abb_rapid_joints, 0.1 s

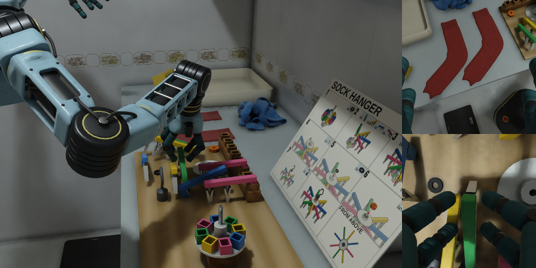R joints 13 60 -18 114 -104 91 -126, 407 -279 882, 0 27 -96, 92 -38 -10, 24, tips 19 -20 131, 19 20 131, -19 20 131, -19 -20 131. L joints 62 69 -17 138 -82 91 -69, 386 183 1204, 55 -41 -73, -67 -73 -9, 112, tips 19 66 131, 19 -66 131, -19 -66 131, -19 66 131. Torso joints 705. Base. Camera -55 -1053 1339, 51 75 -41, 83 -56 0
T_ROB_R: MoveAbsJ [13.4,60.0,-18.1,114.1,-104.3,90.8,-125.6], vmax, fine, tool0;
T_ROB_R: g_MoveTo 23.7;
T_ROB_R: Set_thumb [18.6,-20.1,131.3];
T_ROB_R: Set_index [18.6,19.8,131.3];
T_ROB_R: Set_middle [-18.6,19.8,131.3];
T_ROB_R: Set_ring [-18.6,-19.8,131.3];
T_ROB_L: MoveAbsJ [62.5,69.0,-16.7,138.0,-81.7,90.8,-69.2], vmax, fine, tool0;
T_ROB_L: g_MoveTo 111.7;
T_ROB_L: Set_thumb [18.6,66.1,131.0];
T_ROB_L: Set_index [18.6,-66.2,131.0];
T_ROB_L: Set_middle [-18.6,-66.2,131.0];
T_ROB_L: Set_ring [-18.6,66.2,131.0];
Set_torso [705.3];
Set_base [0.0,0.0,0.0];

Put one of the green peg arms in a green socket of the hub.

T_ROB_R: MoveAbsJ [13.3,60.0,-18.1,114.1,-104.3,90.7,-125.6], vmax, fine, tool0;
T_ROB_R: g_MoveTo 12.6;
T_ROB_R: Set_thumb [18.6,-14.2,131.3];
T_ROB_R: Set_index [18.6,14.8,131.3];
T_ROB_R: Set_middle [-18.6,14.8,131.3];
T_ROB_R: Set_ring [-18.6,-14.8,131.3];
Set_base [0.1,0.1,0.0];
